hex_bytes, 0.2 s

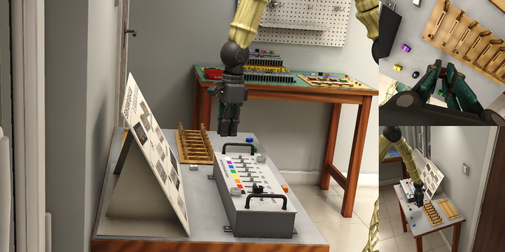R 147 438 1519, -1 100 -1, -31 1 95, 13. Camera 517, 2 28 96, 100 -7 0

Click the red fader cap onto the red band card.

82C7315D980980D81EFF7
